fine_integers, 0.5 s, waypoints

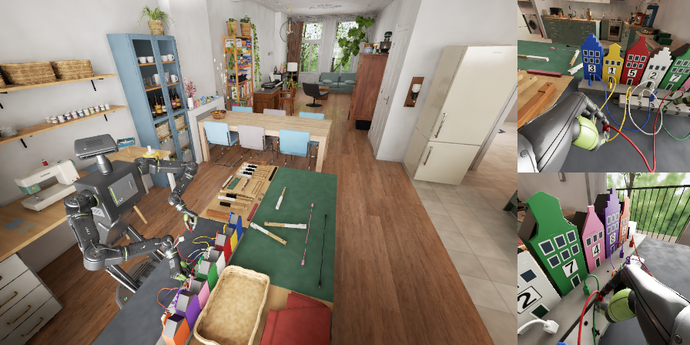R 623 -202 50, 59 19 -78, 32 -95 1, 1, tips 16 35 124, 16 58 126, 7 46 62, -10 43 56, -22 42 51. L 467 56 99, 25 -57 -78, -91 -41 1, 1, tips 8 -35 124, 16 -56 126, 7 -45 62, -11 -43 56, -22 -42 51. Base. Camera 1183 -753 1077, -27 82 -51, 95 30 -2
62310,-20180,5001,-28378,-4777,-9874,144,1563,3513,12412,1583,5751,12619,672,4564,6210,-1006,4345,5575,-2207,4186,5083,46729,5624,9868,22367,-14369,7783,59,756,-3486,12356,1623,-5586,12557,669,-4505,6243,-1054,-4277,5608,-2223,-4160,5116,0,0,0

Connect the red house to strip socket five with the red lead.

62349,-20158,5019,-28368,-4788,-9880,1088,1443,2930,12397,1477,6570,12550,675,4408,7010,-1003,4039,6445,-2114,3954,5611,46733,5645,9856,22370,-14368,7776,0,1187,-4772,11984,1814,-4273,12072,661,-4503,6316,-1024,-4297,5620,-2186,-4162,5171,-1,1,-1
